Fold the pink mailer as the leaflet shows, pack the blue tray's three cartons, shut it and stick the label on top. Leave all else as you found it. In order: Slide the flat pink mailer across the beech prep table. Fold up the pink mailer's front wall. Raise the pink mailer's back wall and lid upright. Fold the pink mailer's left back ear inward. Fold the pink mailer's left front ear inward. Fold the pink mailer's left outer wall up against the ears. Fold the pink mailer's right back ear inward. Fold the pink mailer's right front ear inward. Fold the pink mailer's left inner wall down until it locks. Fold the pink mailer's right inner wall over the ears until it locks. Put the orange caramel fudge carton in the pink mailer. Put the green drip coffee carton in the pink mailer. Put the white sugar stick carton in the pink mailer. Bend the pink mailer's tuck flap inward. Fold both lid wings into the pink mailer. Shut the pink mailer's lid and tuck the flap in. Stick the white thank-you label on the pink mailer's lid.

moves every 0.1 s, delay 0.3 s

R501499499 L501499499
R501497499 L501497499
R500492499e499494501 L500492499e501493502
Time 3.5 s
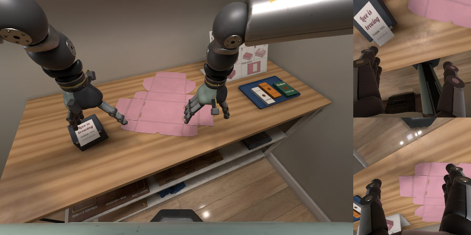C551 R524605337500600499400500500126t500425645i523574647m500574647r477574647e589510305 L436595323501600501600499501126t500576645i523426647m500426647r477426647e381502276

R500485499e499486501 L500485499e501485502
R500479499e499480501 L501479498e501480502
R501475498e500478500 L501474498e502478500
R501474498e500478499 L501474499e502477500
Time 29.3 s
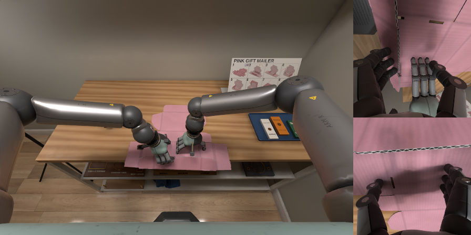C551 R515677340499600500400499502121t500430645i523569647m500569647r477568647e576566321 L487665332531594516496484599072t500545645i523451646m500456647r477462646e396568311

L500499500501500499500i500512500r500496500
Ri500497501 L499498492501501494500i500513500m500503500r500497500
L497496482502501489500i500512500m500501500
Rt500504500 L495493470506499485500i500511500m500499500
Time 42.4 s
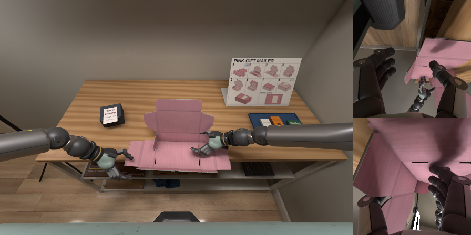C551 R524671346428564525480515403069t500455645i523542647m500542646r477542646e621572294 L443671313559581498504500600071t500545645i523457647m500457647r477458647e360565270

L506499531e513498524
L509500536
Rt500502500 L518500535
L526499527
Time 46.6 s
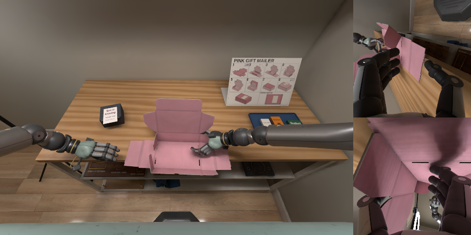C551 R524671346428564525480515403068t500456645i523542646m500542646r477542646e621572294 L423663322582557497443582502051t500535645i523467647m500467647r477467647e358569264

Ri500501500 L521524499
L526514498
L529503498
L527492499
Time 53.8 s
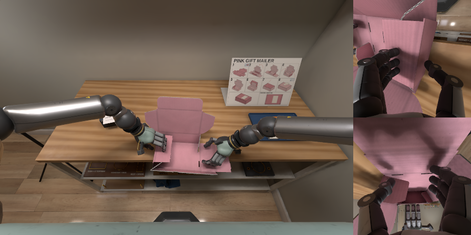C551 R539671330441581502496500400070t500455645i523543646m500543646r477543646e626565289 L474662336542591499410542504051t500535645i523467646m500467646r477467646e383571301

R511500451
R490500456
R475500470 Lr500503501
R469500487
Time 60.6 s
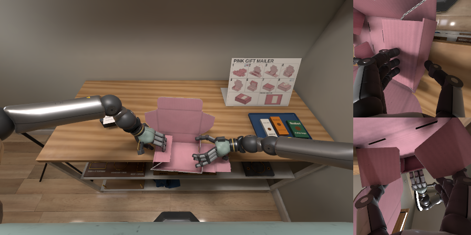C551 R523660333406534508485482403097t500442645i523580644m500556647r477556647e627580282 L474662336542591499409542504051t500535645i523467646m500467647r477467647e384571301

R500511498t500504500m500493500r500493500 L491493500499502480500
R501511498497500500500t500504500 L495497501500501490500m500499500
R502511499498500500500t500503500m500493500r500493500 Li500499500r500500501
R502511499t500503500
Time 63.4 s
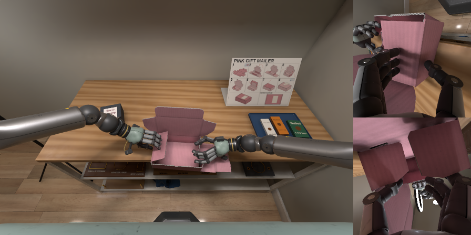C551 R522662333406534507486481403045t500472643i523557647m500535646r477534647e626581283 L471659336572569495431572505050t500535645i523467647m500467647r477467647e373575289

R503507503500500500500t500491501
R503507503
hold
Rt500494501i500498500 Lr500499501
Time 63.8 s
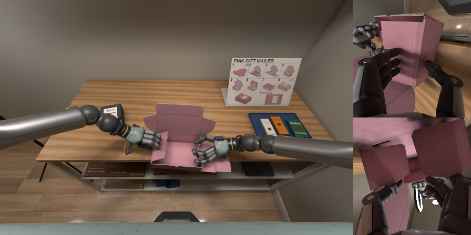C551 R522662334406534508486484402047t500471643i523560647m500536646r477536646e626581284 L471659336572569495431572505050t500535645i523467647m500467647r477467646e373575289

Rt500496501m500499500r500499500
hold
Rt500506499i500495501m500491499r500491499
R503508500498501500500t500514497i500490501m500487498r500487498
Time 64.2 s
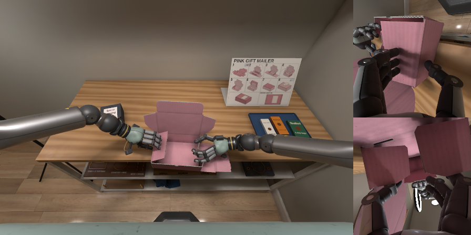C551 R522661335406534508486485402049t500469643i523560646m500536646r477536646e626581284 L471659336572569495431572505051t500535645i523467647m500467647r477467646e373575289

R503508499499501500500t500519495i500486502m500485498r500485498
R502508498t500512497i500490502m500491499r500491499
Rt500501500i500495500m500498500r500498500
R501505497t500492503i500498500m500504501r500504501
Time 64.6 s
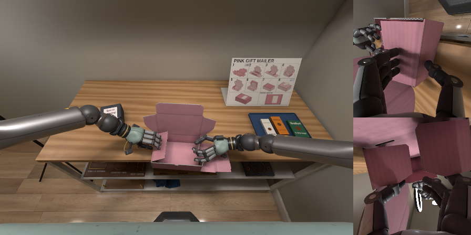C551 R522662335407535508485485402029t500480641i523555647m500527645r477527645e626581284 L471659336572569495431572505051t500535645i523467647m500467647r477467647e373575289

Rt500488504i500501499m500506501r500506501
R501505498501500501500t500488504i500503500m500506501r500506501
Rt500488503m500505501r500505501
R502506499t500489503i500503500m500504501 Lr500500499
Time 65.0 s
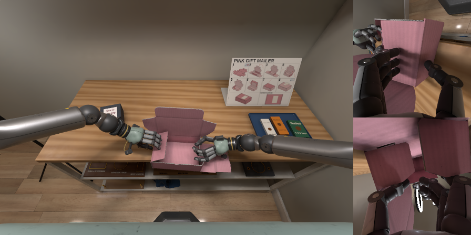C551 R522663335407535508485484402021t500485640i523549648m500523645r477523645e625582283 L471659336572569495431572505051t500535645i523467647m500467647r477467647e373575288

Rt500490502r500503500
Rt500490502i500502499m500502500r500502500
hold
Lr500500501
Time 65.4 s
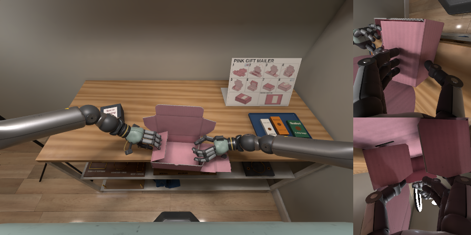C551 R522662335406534508486485402033t500478643i523553647m500529646r477529646e625582284 L471659336572569495431572505051t500535645i523467647m500467647r477467646e373575289

hold
Rt500494501 L500500500500500499500
L500502500499500494500
L499504500499500490500t500498500i500501500m500502500r500502500
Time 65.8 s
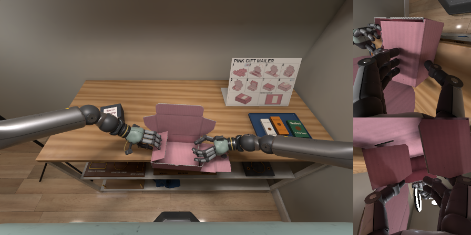C551 R522662335406534508486486402037t500476643i523555646m500530646r477530646e626582284 L471659336572569495431572505051t500535645i523467647m500467647r477467646e373575289

Ri500499500m500499500 L498506500499500490500t500497500i500502500
L498508500499500492500t500493499i500504499m500503499r500504499
L499510500500500496500t500488498i500506499m500506499r500507499
L499511500i500506499m500506499r500508499
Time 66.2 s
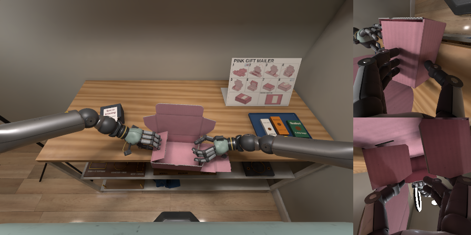C551 R522662335406534508486486402037t500476643i523555646m500530646r477530646e625582284 L470660336578562494438579504049t500534645i523467647m500468647r477467647e373577287

L500510500500500502500t500490497i500507499m500507499r500508499
L501509500500500506500t500499500i500502500m500502500r500503500
Rm500501500 L504509499501500515500i500504500m500504500r500504500
L506509499502500524500
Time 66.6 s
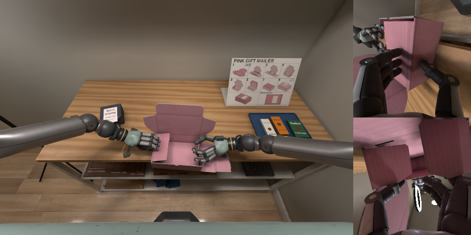C551 R522662335406534509486486402036t500476643i523554646m500530646r477530646e626582284 L470664336582557494443582504035t500524643i523472646m500472646r477471646e373580287

Rt500493501 L507507499502500530500e520484529
L507508499502500533500i500502500m500502500e530482537
Rt500494501 L507510499503500534500e540487540
Rt500495501i500499501m500499500 L506510499503500533500t500499500i500502500e550491541
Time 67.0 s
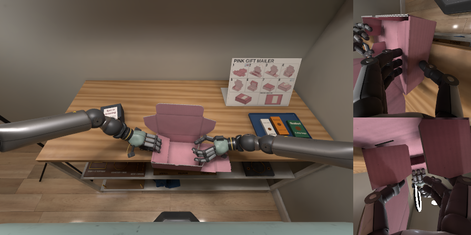C551 R522662335406534509486486402037t500476643i523554646m500530646r477530646e626582284 L471667336566575495425566506033t500523643i523473646m500473646r477473646e376578291

Rr500499500 L504508500503500531500t500496500i500504500m500503500r500503500e556492539
Rt500495501 L502507500502500528500m500504500e559493534
Rt500496501 L502506500502500523500t500494499i500504499m500504499r500504499e554495526
Ri500498500 L501505501502501519500t500494498i500505499m500505499r500505499e549493520
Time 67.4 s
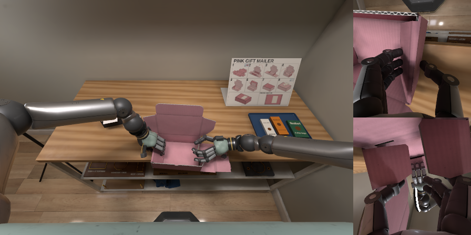C551 R522662335406534508486486402037t500476643i523554647m500530646r477530646e625582284 L473672336525597498403525507033t500524643i523474646m500474646r477474646e391573306

L499504501502500512500t500493498r500505499e534491513
Rt500495501 L497503501501500506500t500493498i500504500m500504500e516493506
Rt500494501i500499500 L495502501t500492498i500504500r500504500
Rr500501500 L494502501500500499500t500491498i500505500m500504500
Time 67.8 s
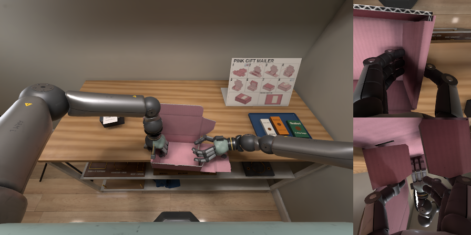C551 R522662335406534509486486402035t500476643i523554647m500530646r477529646e625582284 L473674336495600500400495508025t500521643i523478645m500478645r477478646e412570318

L493502500500500497500t500491497i500506499m500505499r500505499
Ri500500501m500501500 L493502500500500496500t500491497m500507499r500507499
L493502500500500495500t500491497i500508498r500508498
Ri500499500 L493502500499500495500t500491497m500508498
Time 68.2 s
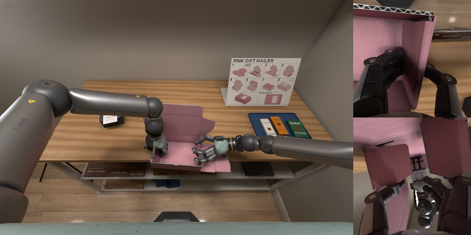C551 R522662335406534509486486402036t500476643i523554647m500530646r477529646e625582284 L472674336494600500400494507024t500519643i523478646m500478646r477477646e415568319

Rt500496501i500498500m500499500r500499500 L493502500499500494500i500509498r500508498e482506492
Rt500497501i500497500m500498500r500498500 L493501500500500494500t500491496i500510497m500509497r500509497e479507490
L493501500500500494500t500491496m500510497r500510497e481503491
Rr500499500 L493500500499500494500t500491497i500511497m500511497
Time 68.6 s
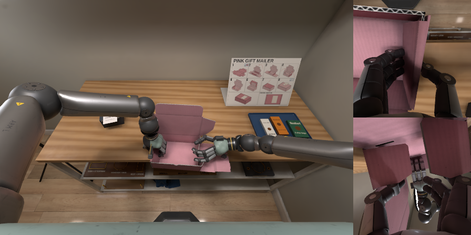C551 R522662335406534509486486402036t500476643i523555647m500530646r477530646e625582284 L471674336502600499400502508021t500516643i523478646m500478646r477478646e408568317

Rt500495501i500499500m500501500r500501500 L493500500499500493500t500491497i500512497r500511497
Rt500493502 L494500499500500493500t500489496i500514496m500514496r500513496
Ri500501500r500502500 L495499499500500493500t500489496i500514496m500514496r500513496
Rt500492502m500501500 L495499500499500493500t500489496i500514496m500514496r500513496
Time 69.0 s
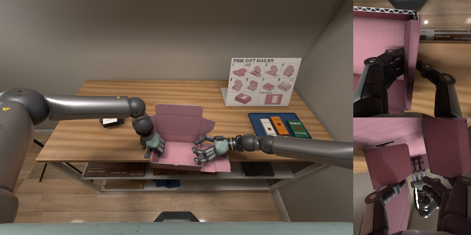C551 R522662335406534509486486402034t500477643i523554647m500529646r477528646e625582283 L470674336512599499401512507018t500514641i523478646m500479646r477478646e401570313

Rm500501500 L496498500500500494500t500489496i500513496r500512496
L497498500500500495500i500512496m500511496
Rt500494501i500499500 Lt500490497m500510497r500509498
Li500511497
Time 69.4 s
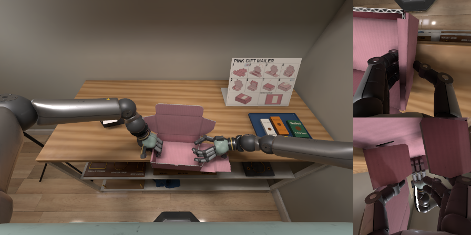C551 R522662335406534509486486402036t500476643i523555647m500530646r477530646e625582283 L469674336522597498403522507005t500509640i523486645m500486645r477486645e394571309

Rm500499500r500499500 Li500511496r500509497
Lt500489495i500513495m500512495r500511496
L499499500500500501500t500491497i500511496m500510496r500510497
L501501501501500506500t500495499i500509497m500508497r500507498
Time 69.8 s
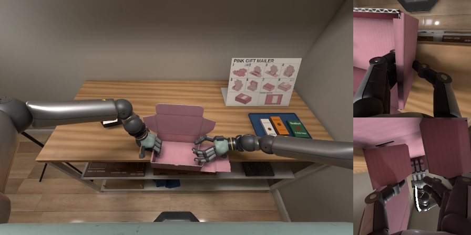C551 R522662335406534508486486402036t500476643i523554646m500530646r477530646e625582283 L469674336525597498404526507004t500508641i523486646m500487646r477487646e392571307

Rm500501500 L502502501501500513500t500498500i500507498m500507498r500505498
Rr500501500 L503503501501500516500t500499500m500505498r500504498
Rt500493501 L502506501502500516500t500500501i500505498r500503499
L501507501502500515500t500500501i500504499m500503499r500501500
